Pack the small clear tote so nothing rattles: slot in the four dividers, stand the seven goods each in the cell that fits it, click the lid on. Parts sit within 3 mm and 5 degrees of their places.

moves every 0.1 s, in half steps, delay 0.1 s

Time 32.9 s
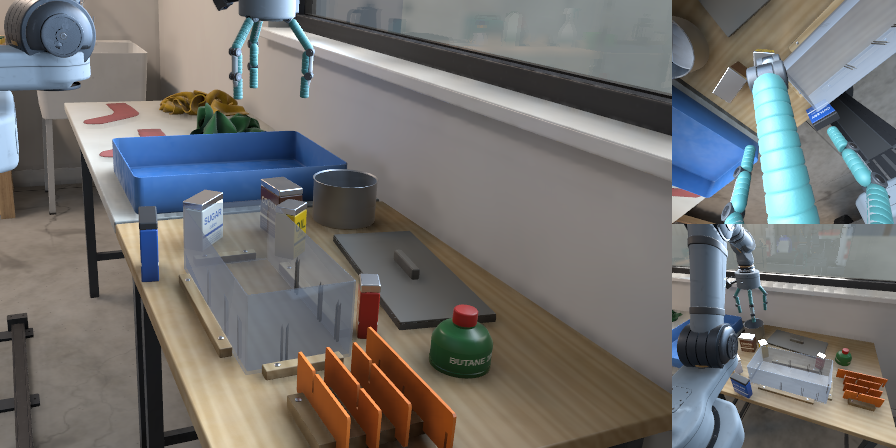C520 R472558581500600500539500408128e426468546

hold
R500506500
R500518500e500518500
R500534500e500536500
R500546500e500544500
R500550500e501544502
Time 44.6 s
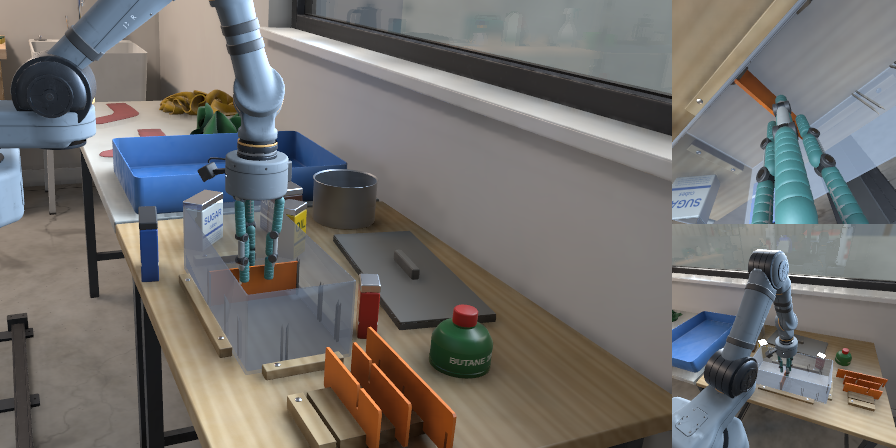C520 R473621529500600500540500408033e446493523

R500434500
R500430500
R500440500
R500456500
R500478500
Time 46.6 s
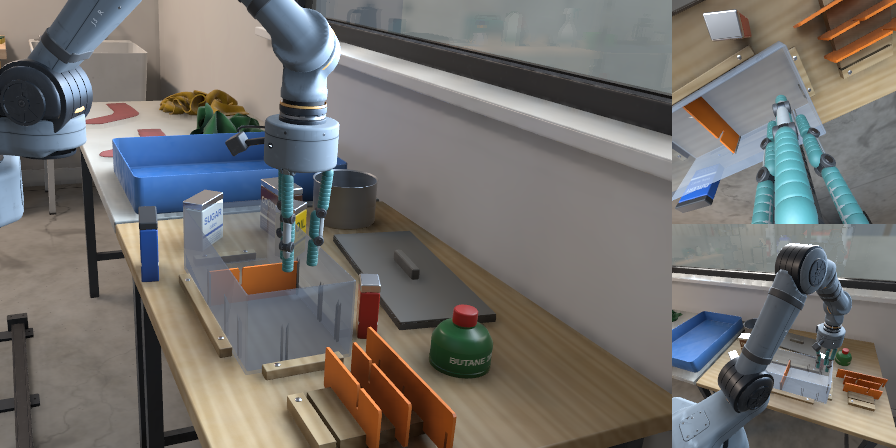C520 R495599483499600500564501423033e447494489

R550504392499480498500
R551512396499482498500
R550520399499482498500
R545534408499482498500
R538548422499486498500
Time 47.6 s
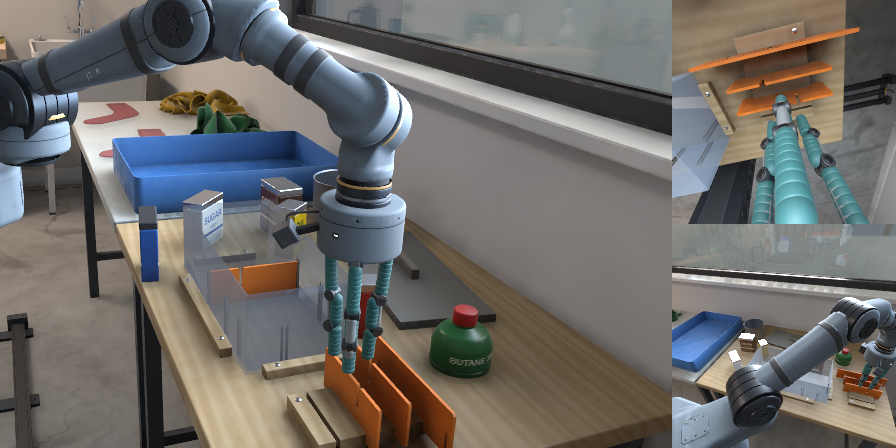C520 R512613445500600501581501441033e461518466

R501500502
hold
hold
R500514500
R500530500
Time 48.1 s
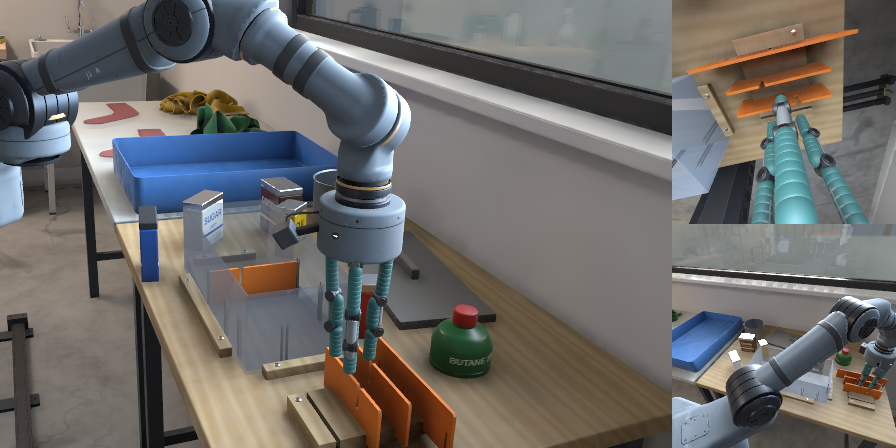C520 R512614445500600500580500441033e461519466

R502540499
R502540499
R499538498
R499532498
R500520500
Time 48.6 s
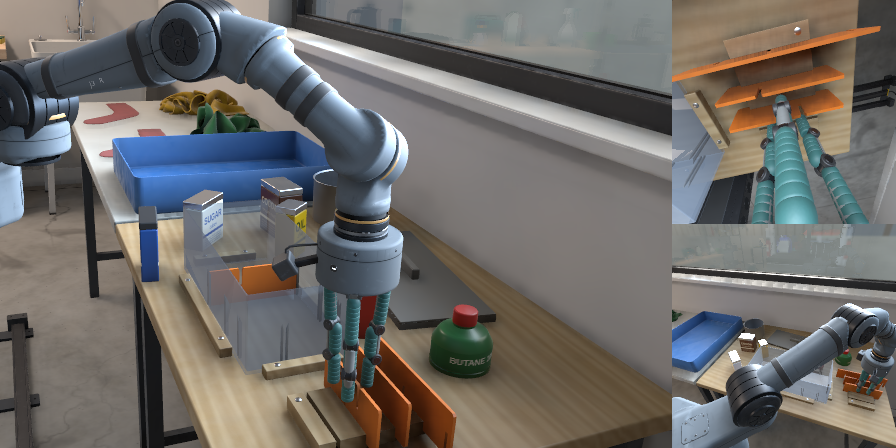C520 R512624445500600500580500441033e463524465

hold
hold
hold
R500500500500500500467
hold
hold
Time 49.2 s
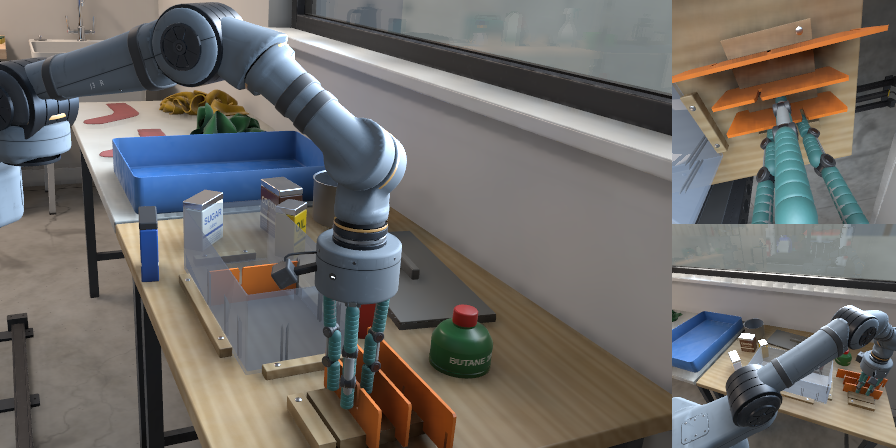C520 R512625445500600500580500441029e463524465

hold
hold
hold
hold
hold
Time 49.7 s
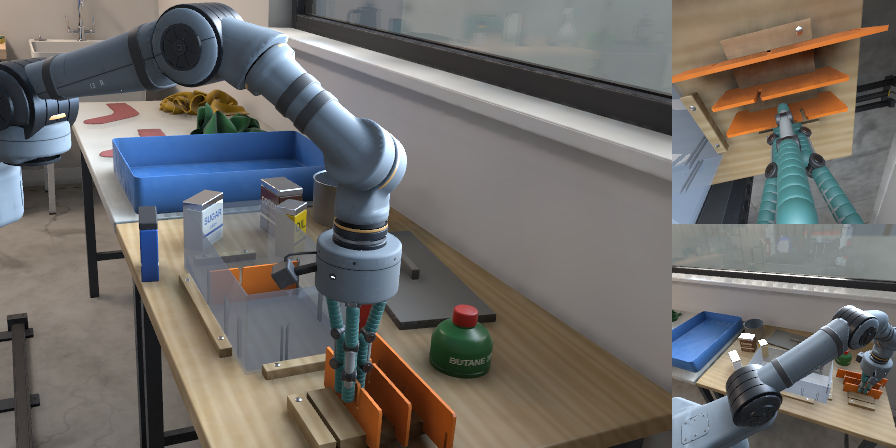C520 R512625445500600500580500441009e463524465

hold
hold
R500486500
R500464500
R500436503498502501500
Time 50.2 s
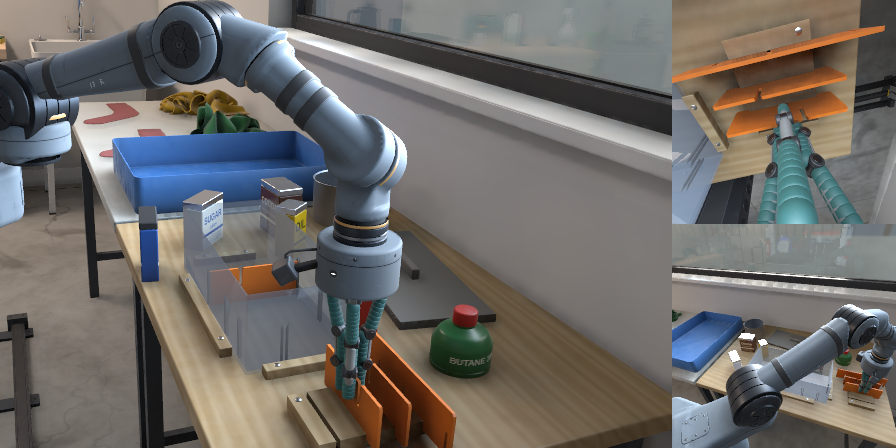C520 R512623445500600500580500441008e463524465

R498410507500506500500
R491396520501514502500
R478394540501528502500
R470410562500544503500
R461432579500558503500
